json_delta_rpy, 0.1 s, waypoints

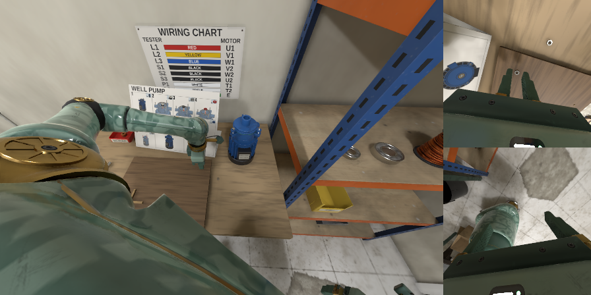R 258 -288 -13, 0 -1 -100, -12 -99 1, 110. L 362 331 46, 0 0 -100, -79 -61 0, 21. Base. Head 36 50. Camera 120 45 593, 52 38 -77, 59 -81 0

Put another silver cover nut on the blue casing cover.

{"right": {"position": {"x": 0.1, "y": 0.0, "z": 0.0}, "rotation": {"roll": -0.2, "pitch": 0.1, "yaw": 0.5}}, "left": {"position": {"x": -0.5, "y": -1.4, "z": -18.5}, "rotation": {"roll": 0.0, "pitch": 0.0, "yaw": 0.1}}, "base": {"forward": -0.4, "left": -0.2, "turn_left": 0.0}, "head": {"pan": 0.3, "tilt": -0.1}}
